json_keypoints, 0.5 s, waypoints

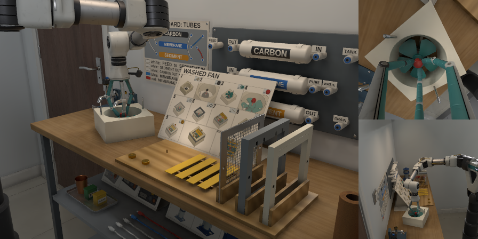R 539 -176 79, 0 0 -100, -96 28 0, 21, tips 0 -19 199, 17 8 199, -9 11 198. Base. Camera -600 -951 513, 86 39 -32, 41 -91 -1
{"arm": {"points": [538.6, -175.9, 198.9, 558.3, -181.2, 78.8, 518.9, -169.9, 78.9], "thumb": [0.0, -18.7, 199.4], "index": [16.5, 7.9, 199.5], "middle": [-8.6, 10.7, 198.3]}, "base": [0.0, 0.0, 0.000]}

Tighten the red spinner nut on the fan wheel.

{"arm": {"points": [537.6, -177.0, 198.6, 561.4, -183.9, 78.6, 513.3, -169.6, 78.7], "thumb": [0.0, -24.6, 199.8], "index": [21.6, 10.4, 199.6], "middle": [-14.5, 13.7, 198.6]}}
